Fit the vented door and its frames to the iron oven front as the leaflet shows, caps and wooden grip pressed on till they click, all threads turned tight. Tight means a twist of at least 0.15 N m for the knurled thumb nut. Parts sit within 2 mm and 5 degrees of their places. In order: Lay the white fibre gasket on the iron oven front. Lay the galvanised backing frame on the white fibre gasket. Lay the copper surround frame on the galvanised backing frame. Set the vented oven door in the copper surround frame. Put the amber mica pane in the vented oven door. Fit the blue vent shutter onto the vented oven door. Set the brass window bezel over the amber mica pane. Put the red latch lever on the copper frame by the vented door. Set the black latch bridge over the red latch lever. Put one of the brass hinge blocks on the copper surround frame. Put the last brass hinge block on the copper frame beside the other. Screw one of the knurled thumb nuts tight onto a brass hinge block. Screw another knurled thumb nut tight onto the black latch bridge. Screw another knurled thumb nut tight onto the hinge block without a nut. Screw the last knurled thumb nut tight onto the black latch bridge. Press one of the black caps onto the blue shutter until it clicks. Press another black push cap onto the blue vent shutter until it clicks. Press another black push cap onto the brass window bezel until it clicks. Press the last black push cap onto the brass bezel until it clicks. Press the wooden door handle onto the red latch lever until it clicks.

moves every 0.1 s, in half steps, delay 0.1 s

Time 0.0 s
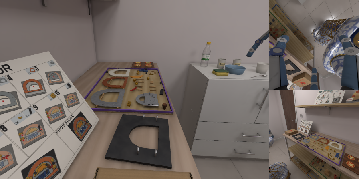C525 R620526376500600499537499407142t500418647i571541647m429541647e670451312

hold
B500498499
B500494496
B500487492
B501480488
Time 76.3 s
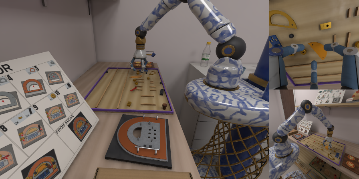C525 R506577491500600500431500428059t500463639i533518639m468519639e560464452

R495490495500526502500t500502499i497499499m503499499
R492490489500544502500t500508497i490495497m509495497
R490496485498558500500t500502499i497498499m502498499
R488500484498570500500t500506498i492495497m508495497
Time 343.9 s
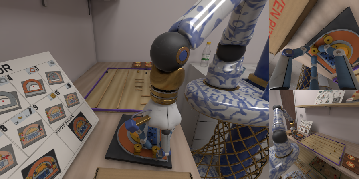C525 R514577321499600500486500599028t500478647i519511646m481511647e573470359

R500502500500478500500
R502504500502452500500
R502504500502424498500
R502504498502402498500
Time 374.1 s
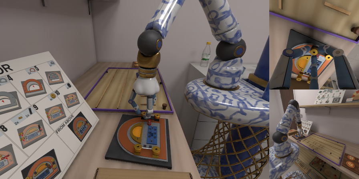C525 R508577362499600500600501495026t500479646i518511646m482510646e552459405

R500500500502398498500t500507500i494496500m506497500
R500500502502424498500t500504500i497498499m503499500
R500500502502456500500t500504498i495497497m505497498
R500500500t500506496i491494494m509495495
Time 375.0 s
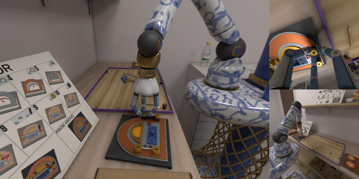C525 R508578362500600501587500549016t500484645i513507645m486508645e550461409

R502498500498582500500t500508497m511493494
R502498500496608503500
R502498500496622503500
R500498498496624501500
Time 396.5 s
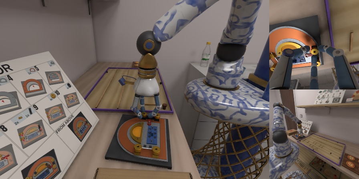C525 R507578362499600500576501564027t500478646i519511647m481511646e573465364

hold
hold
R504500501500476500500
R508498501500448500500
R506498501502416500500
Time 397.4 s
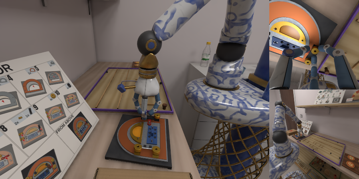C525 R508578362500600500499500600027t500478646i519511647m482511646e569460373

R500500500502380500500
R498500502500378500500
R498500502500378500500
R500498502502378500500
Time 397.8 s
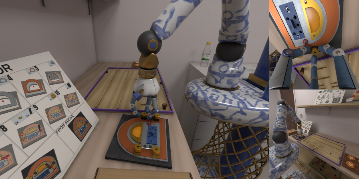C525 R508578362500600500423500564027t500478646i519511647m482511646e566458380

R500498500502380500500
R500500500502382500500
R498500500502380500500
R500498500502378500500
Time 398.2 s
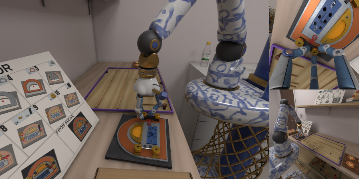C525 R508578362500600500401500483027t500478646i519511647m482511646e563457386

R500498500502380500500
R498500500504380499500
R498500500504380499500e487502522
R500500500502380500500
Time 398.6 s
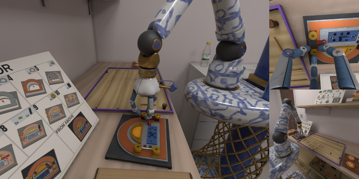C525 R508578362499600501449500414027t500478646i519511647m482511646e560457392

R500500502502380500500
R498500502504378499500
R498500500504380499500
R500500500504378497500
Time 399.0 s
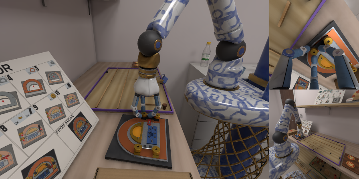C525 R508578362499600500532501405027t500478646i519511647m482511646e556458398

R500500502504378497500
R500500502504378499500
R500500500502380500500
R500500500504380499500
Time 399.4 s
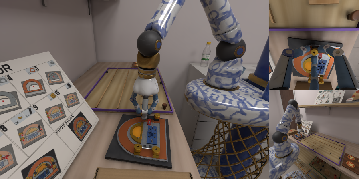C525 R508578362500600500589501454027t500478646i519511647m482511646e554459403

R498500500504384499500t500502500i496498499m502499500
R500500500502402500500t500508500i492496499m507496500
R500500500502430498500t500510500i495497499m509495500
R500500500502462498500t500505500i496498500m504498500
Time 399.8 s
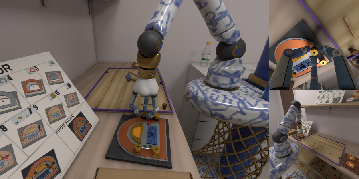C525 R508578362499600500593501538019t500483647i515509647m484509647e549461410

R500500500500486500500t500503498i495497498m505497497
Rt500511494i485492492m515491490
Rt500518489i477487484m524486483
R500500500500504500500t500521488i475486482m527485481
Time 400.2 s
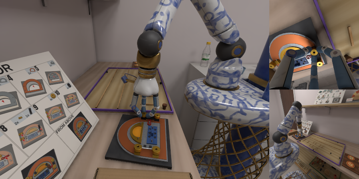C525 R508578362499600500588500548016t500484647i514507646m485508647e549462410

R500498500500524500500i476487483m526486482
R502498500498546500500t500519489
R500498500498556500500i475489484m525485482e513490480
R500496500498558500500m524483482
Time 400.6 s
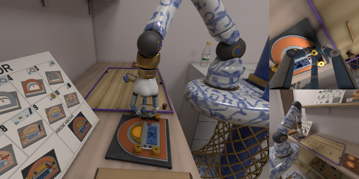C525 R508578362500600500596500528014t500485646i514505645m487509646e550461408

R500496500498558500500t500513493i480495489m517487488
R502496500498558500500i481495490m516487489
R502496500500558502500
R500496500500558502500t500514493i480494489m518487488
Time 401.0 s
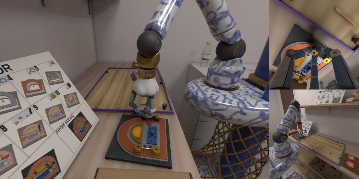C525 R508578362500600500599500486014t500485646i514506646m486509646e553459405

R500496500498558500500t500515492i479493488m520486487
R500496500498558500500t500516491i477493486m521485485
R500496500498558500500t500517490i476492485m522484484
R500496498498558500500t500519489i474490483m525483481
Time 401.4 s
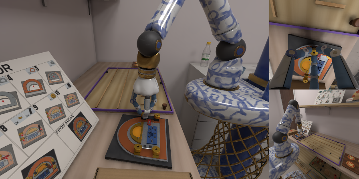C525 R508578362500600500585500447014t500485646i513506646m486509646e554459402

R500496498498556500500m525484482
R500496498498556502500
R500496498498558502500m525483482
R500496498498558500500
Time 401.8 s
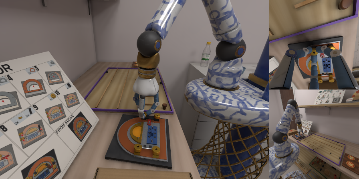C525 R508578362500600500561500421014t500485646i513506646m486509646e555458400

R500496498498558500500
R500496500498558500500i474491484
R500496498498558500500
R500496498500558500500
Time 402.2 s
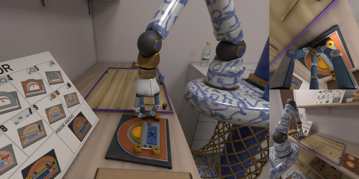C525 R508578362500600500523500403014t500485646i513506646m486508646e557458397

R500496500500558500500
R500496500498558502500
R500496500498558502500
R500496500498558500500
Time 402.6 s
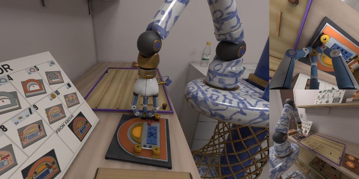C525 R508578362499600500476500403014t500485646i513506645m486508646e559457393

R498496500498558500500e511498480
R500496500498558500500
R500496500500558500500i474492484m526483481
R500496500500556500500
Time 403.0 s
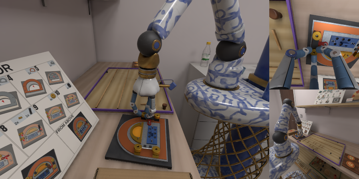C525 R508578362500600500439500421014t500485645i512507645m485508646e561457390

R500496500498558500500
R500496502498558500500
R500496502500558500500
R500496502500558500500
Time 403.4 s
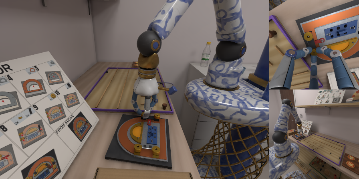C525 R508578362500600500412500453014t500486645i512508646m485508647e562457387

R500496502498558500500
R500496502498558500500t500518490i475490484m527485481
R502496502500558500500
R502496502500558500500
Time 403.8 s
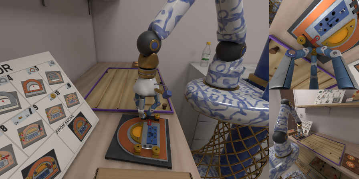C525 R508578362500600500400500493014t500486645i512508646m485508647e563458384

R502496502500558500500
R503496504500556500500
R503496504500558500500
R503496504498558500500i474490483m527483480
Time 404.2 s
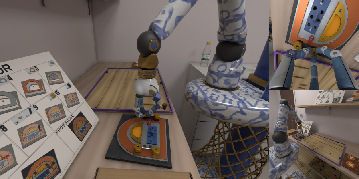C525 R508578362500600500406500534014t500486645i513508646m486509646e565458381

R503496504498558500500
R505496503500558500500
R505496503500558500500
R504498501500558500500
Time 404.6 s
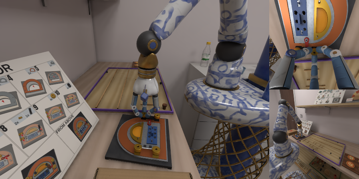C525 R508578362499600500428499569014t500486645i514507646m487510646e566459379

R504498501500558498500t500517491i472492483m525481480
R504496501500558498500e511506480
R504498501500558500500i471494482
R506498501500560500500
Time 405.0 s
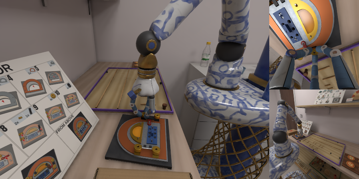C525 R507578362500600500462500592014t500486646i514505646m488510646e568460375

R506498501498558500500m524479479
R506498501498556498500
R506498501500544498500t500516491i469496482
R506498501502528498500i469497482m522477480
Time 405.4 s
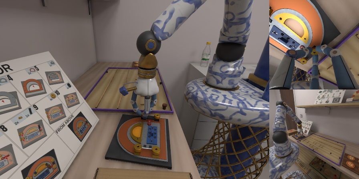C525 R507578362499600500501500600014t500486646i516504646m489511646e570461372

R502498500500492500500
Ri468499482m521476480
R502498500m520477481
hold
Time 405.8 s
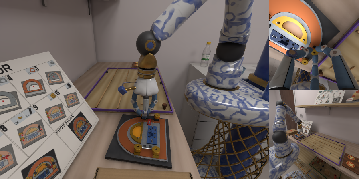C525 R507578362499600500501500600014t500486646i515505646m488510646e569461372

hold
Rt500511495i478497489m516486489
Rt500503499i495500498m504496498
Rt500499500i501500500m499500500
Rt500499500i501501500m499500500
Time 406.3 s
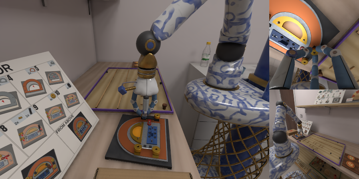C525 R507578362499600500501500600016t500485646i516505646m488512646e569461372

Rt500498500i501501500m498500500
Rt500498499i501502499m498500499
Rt500495500i502504500m495501500
Rt500495500i502505499m495500500
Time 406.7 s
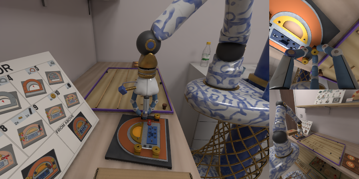C525 R508578362499600500500500600022t500482646i519507646m485512646e569461372

Rt500496501i502505500
Ri501503500m498499500
hold
Rt500499500i499500500
R500496502
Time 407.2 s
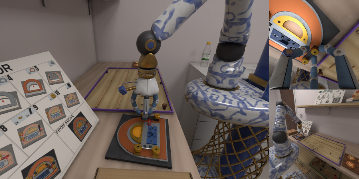C525 R508578362499600500500500600029t500478646i520512646m481512646e569461372

R500490502
R500484500
R500482500
R500484500500500498500
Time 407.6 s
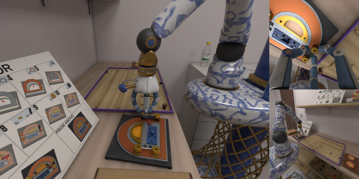C525 R508575362499600500500500600029t500478646i519511646m481512646e571460373

R500490500
hold
hold
R501500522
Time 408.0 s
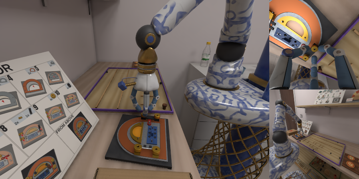C525 R508574362500600500500500600029t500478646i519511646m481512646e571459374

R505500550t500504500i497498500m503497500
R507500580
R510500602500502500500t500504500i497498500
R511500622t500509497i489494495m511494495
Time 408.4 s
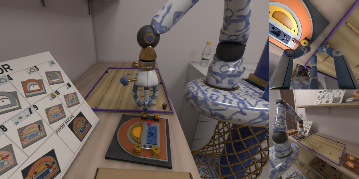C525 R509574377500600499501501600022t500481646i517510646m483509646e570456381

R513500634t500501500i499500500m501500500
R514500639t500506497i492496496m508496496
R514500641t500496502i504502503m496503503
R514498639500502500500
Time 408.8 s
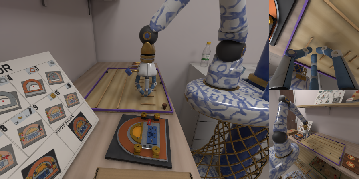C525 R511574405500600499501501600010t500486645i511507644m489506644e568452393

R511498638
R512498640
R512500640502502500500m499500500
R511500638
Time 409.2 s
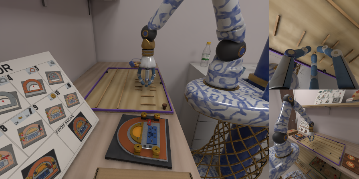C525 R514574434500600498503502600019t500482647i515509647m485509647e563452406

R512498640
R513498637502502500500
R514498639
R514498639500502500500
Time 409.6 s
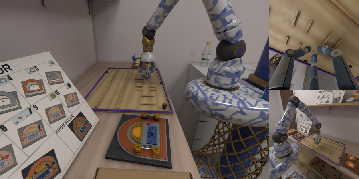C525 R516574463500600498504502600019t500482647i515509647m485509647e557455419

R512498640e467534567
R512498640502502500500
R511500636
R511504622
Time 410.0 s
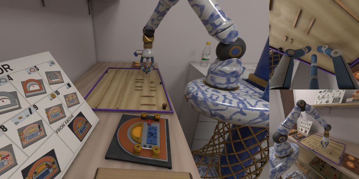C525 R518574492500600498505502600019t500482647i515509647m485509647e551463434

R510512600
R505524562502502502500
R502530530
R499520508
